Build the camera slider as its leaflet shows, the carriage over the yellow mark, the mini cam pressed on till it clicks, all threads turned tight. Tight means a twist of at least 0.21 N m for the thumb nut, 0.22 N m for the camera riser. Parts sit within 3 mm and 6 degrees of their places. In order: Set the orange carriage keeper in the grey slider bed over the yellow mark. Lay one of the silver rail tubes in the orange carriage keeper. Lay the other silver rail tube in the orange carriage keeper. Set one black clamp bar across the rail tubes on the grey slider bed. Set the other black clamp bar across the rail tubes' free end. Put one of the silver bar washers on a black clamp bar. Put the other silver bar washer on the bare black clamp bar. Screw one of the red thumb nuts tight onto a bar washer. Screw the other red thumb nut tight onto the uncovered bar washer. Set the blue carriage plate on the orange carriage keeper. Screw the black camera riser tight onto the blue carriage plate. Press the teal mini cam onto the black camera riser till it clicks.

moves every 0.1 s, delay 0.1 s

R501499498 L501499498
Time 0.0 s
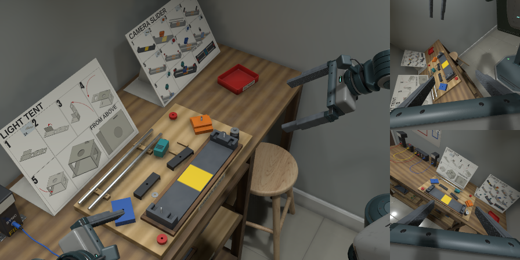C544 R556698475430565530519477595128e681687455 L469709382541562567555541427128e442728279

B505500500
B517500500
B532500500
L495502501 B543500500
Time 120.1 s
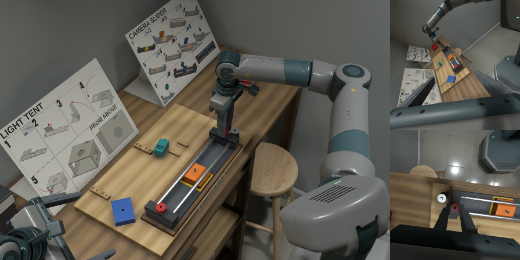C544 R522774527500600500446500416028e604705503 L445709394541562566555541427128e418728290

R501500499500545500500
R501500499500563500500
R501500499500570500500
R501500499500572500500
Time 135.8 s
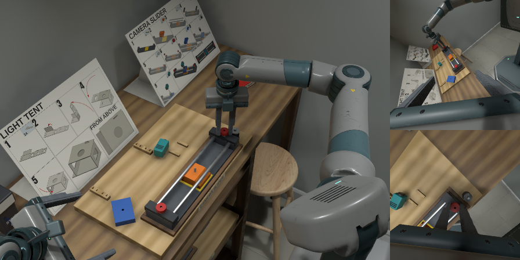C544 R522774527500600500600500495027e604705503 L445709394541562566555541427128e418728290

R501500499500575500500
R501500499500575500500e498498501 Le500501501
R501500499500575500500
R501500499500574500500
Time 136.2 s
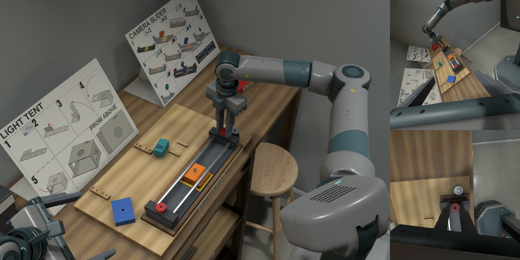C544 R522774527500600500562500422027e604706503 L445709394541562566555541427128e418728290

R501500499500557500500
R501500499500534500500
R502500499500514500500
hold
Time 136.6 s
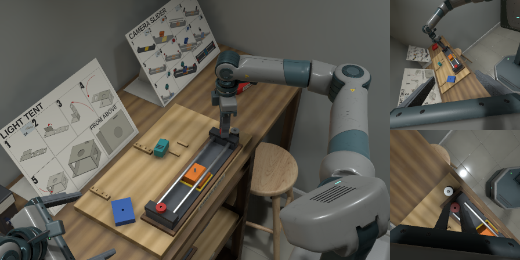C544 R522774527500600500507500400027e604705503 L445709394541562566555541427128e418728290

hold
hold
R502500499500500500514
hold
hold
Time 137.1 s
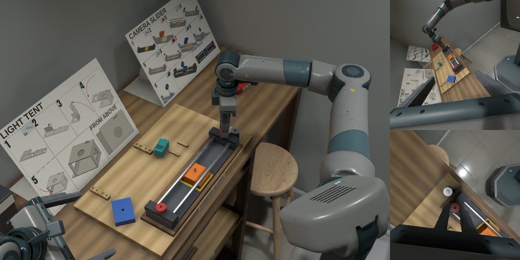C544 R522774527500600500505500400036e604705503 L445709394541562566555541427128e418728290

R500498498
R499498498501492500500
R499498498501471500500
R500498499500449500500
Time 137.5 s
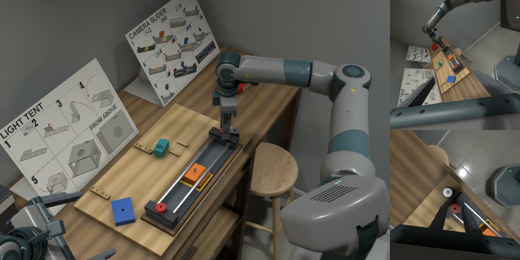C544 R523775527500600500506500400041e604705503 L445709394541562566555541427128e418728290

R500499499500434500500
R501499499500428500500
R500498499500426500500
R500498499500426500500
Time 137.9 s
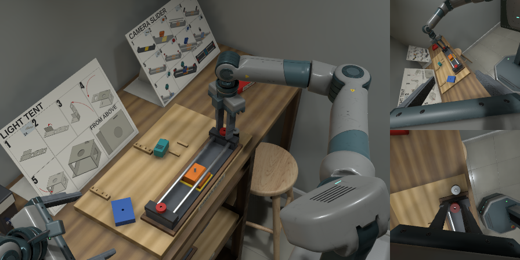C544 R522775527500600500565500424041e604706503 L445709394541562566555541427128e418728290

R500498499500426500500e497498501
R501499499500426500500
R501498499500426500500
R501499499500426500500
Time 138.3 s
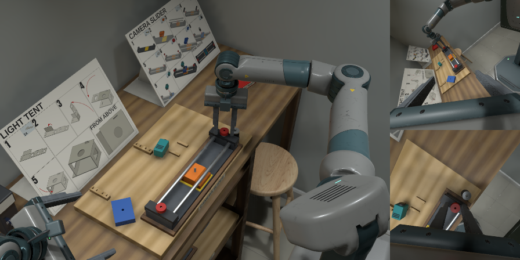C544 R522774528500600500600500498041e604705503 L445709394541562566555541427128e418728290

R500498499500426500500
R500499499500426501500
R500499498500425501500
R501498498500425500500
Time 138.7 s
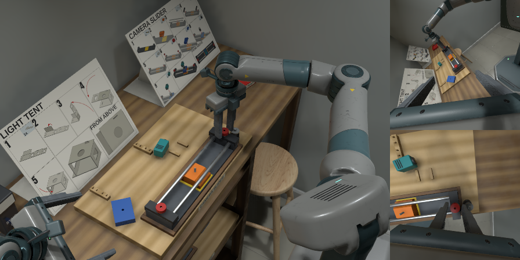C544 R522774528500600500568500573041e604705503 L445709394541562566555541427128e419728290

R501498498500425500500
R501498499500426500500
R500499499500426500500e497498501 Le499500501
R500498499500426500500
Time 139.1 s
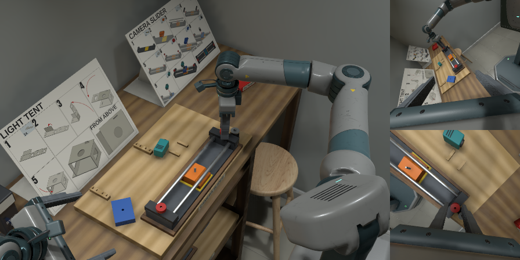C544 R522774527500600500490500599041e604706503 L445709394541562566555541427128e418728290

R500498499500425500500
R501497499500423500500
R501499499500425500500
R501499499500426500500
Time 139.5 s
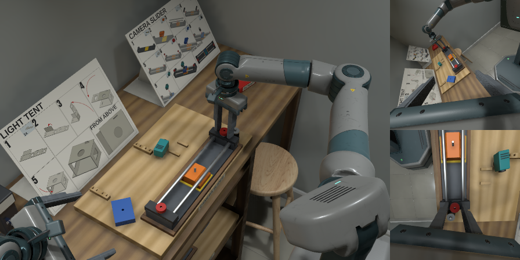C544 R522774528500600500419500559041e604705503 L445709394541562566555541427128e418728290

R500499499500426500500
R500498499500426500500
R500499498500425500500
R500498498500432500500
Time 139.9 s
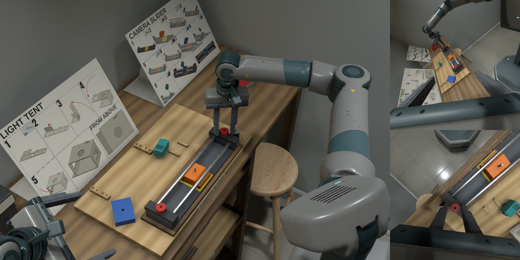C544 R522774528500600500402500478041e604706503 L445709394541562566555541427128e418728290

R501498498500454500500
R501499499500476500460
R501499499
hold
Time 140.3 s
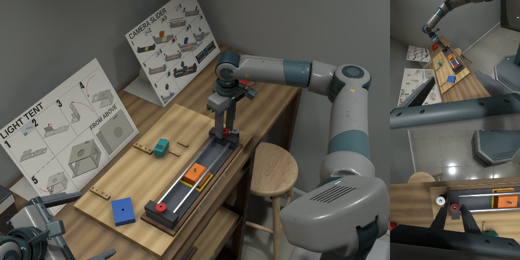C544 R522774527500600500432500427027e604706503 L445709394541562566555541427128e418728290

hold
R500499499501507500500
R500499499501528500500e497498502
R500499499501551500500 Le501504505
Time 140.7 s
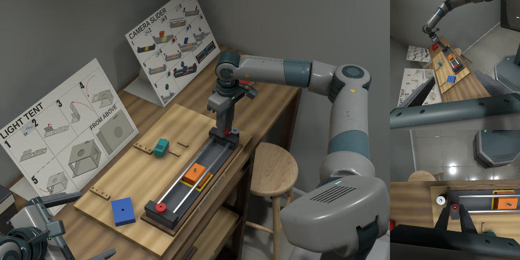C544 R522774527500600500433500426027e604706503 L445709394541562566555541427128e418728290

R500499499501567500500
R501499499500572500500
R501499499500574500500
R501499499500574500500
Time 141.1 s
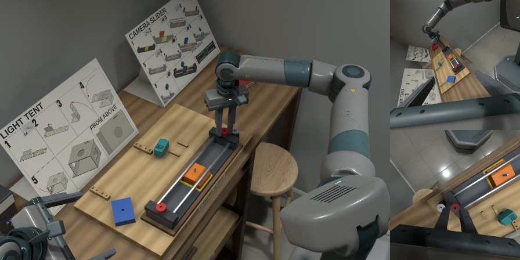C544 R522774527500600500402500481027e604706503 L446709394541562566555541427128e418729291

R501499499500574500500e497498502
R500499499500574500500
R500499499500575500500
R500499499500575500500
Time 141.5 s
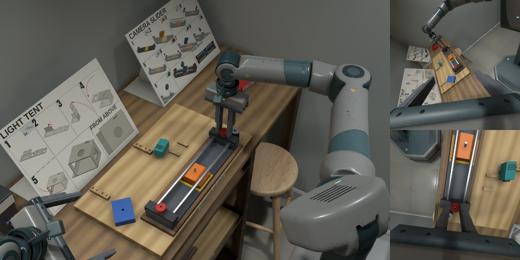C544 R522774527500600500420500561027e604705503 L445709394541562566555541427128e419728291

R500499499500575500500
R501499499500574500500
R501499499500574500500
R501500499500574500500
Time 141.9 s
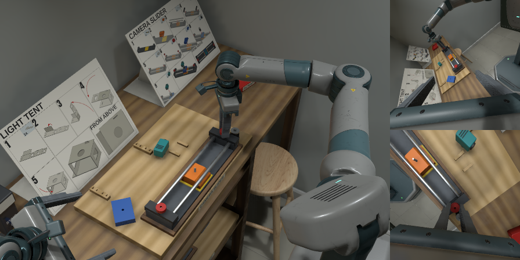C544 R522774527500600500493500600027e604705503 L445709394541562566555541427128e419728290

R501500499500574500500
R501500499500575500500
R500500499500575500500e496498501 Le499500501
R500500499500575500500
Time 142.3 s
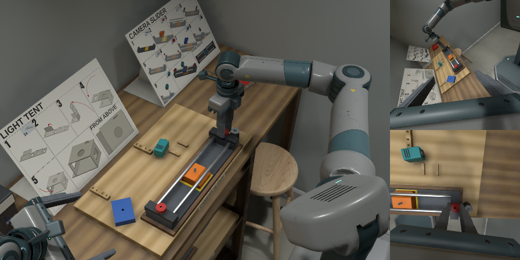C544 R522774527500600500570500572027e604706503 L445709394541562566555541427128e419728290

R500500499500575500500
R500500499500577500500
R501500499500575500500
R501500499500575500500
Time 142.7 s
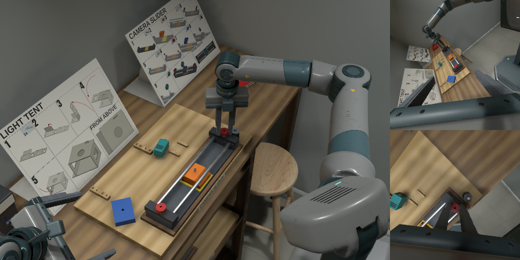C544 R522774527500600500600500495027e604705503 L445709394541562566555541427128e418728290

R501500499500575500500
R501500499500575500500
R500500499500574500500
R500500499500567500500
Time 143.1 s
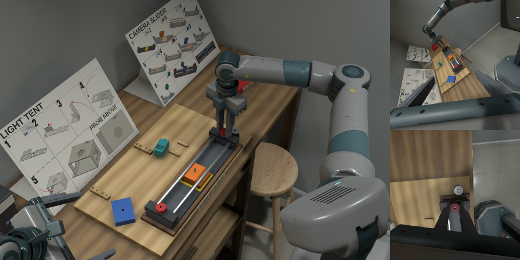C544 R522774527500600500562500422027e604706503 L445709394541562566555541427128e418728290

R500500499500546500500
R500500499500524500500
hold
hold
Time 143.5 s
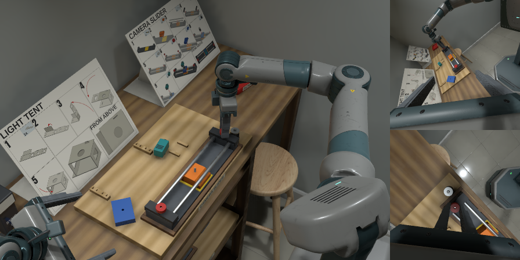C544 R522774527500600500507500400027e604706503 L445709394541562566555541427128e418728290

hold
R501500499500500500514
hold
R501499499500499500500
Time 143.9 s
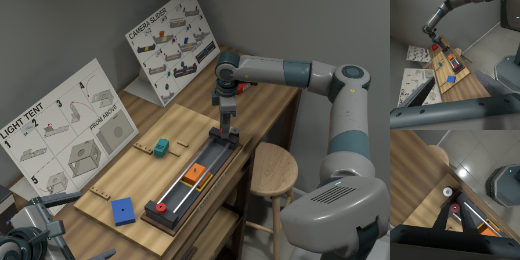C544 R522775527500600500505500400041e604706503 L445709394541562566555541427128e418728290

R501498498500483500500
R500498498500460500500e498498502
R500498499500440500500
R500499499500429500500
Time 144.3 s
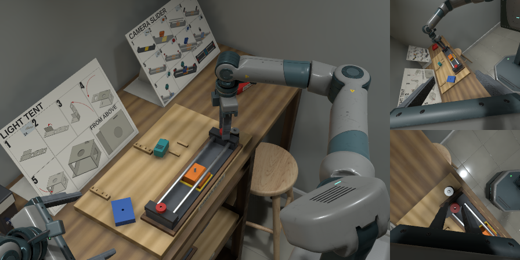C544 R522775527500600500521499402041e604706503 L445709394541562566555541427128e418728290

R500499499500426501500
R501499499500426501500
R501498499500426501500
R501498499501426500500
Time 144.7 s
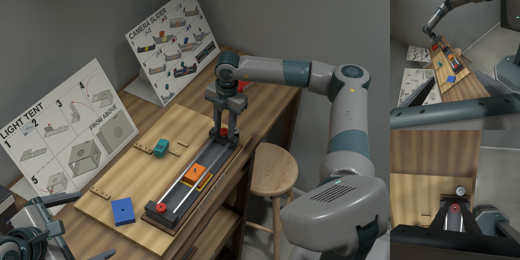C544 R522775528500600499585500448041e604706503 L445709394541562566555541427128e418728290

R500498499501426500500
R500498499500426500500e497497501 Le500501501
R500498498500426500500
R500498499500425500500
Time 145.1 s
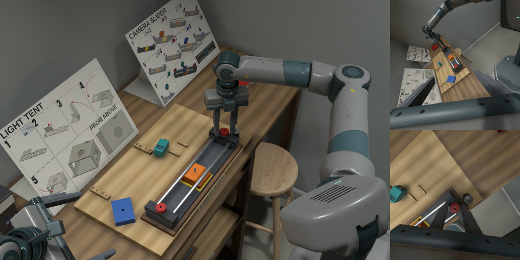C544 R522775528500600500596500529041e604706503 L445709394541562566555541427128e418728290

R501499498500425500500
R501499499500426500500
R500499499500426500500
R500498499500426500500
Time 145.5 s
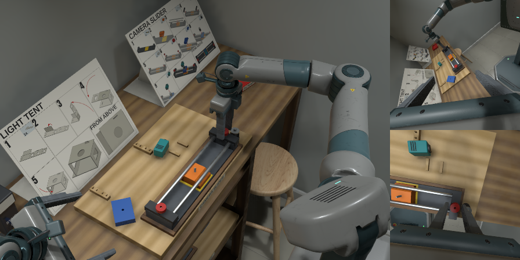C544 R522775527500600500541500591041e604705503 L445709394541562566555541427128e418728290

R500498499500426500500
R501498498500426500500
R501498499500426500500
R501498499500425500500
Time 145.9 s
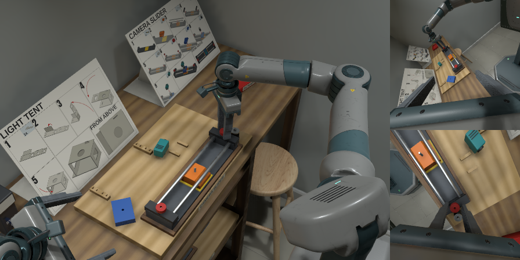C544 R522775528500600500460500592041e604706503 L445709394541562566555541427128e418728290

R500499499500425500500
R500499498500426500500e497497501 Le500500501
R500499499500426500500
R500498499500426500500
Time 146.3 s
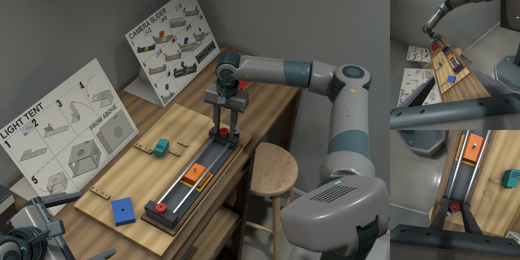C544 R522775528500600500405500530041e604706503 L445709394541562566555541427128e418728290

R501498499500426500500
R501498498500426500500
R501499498500442500500
R500499499500465500460
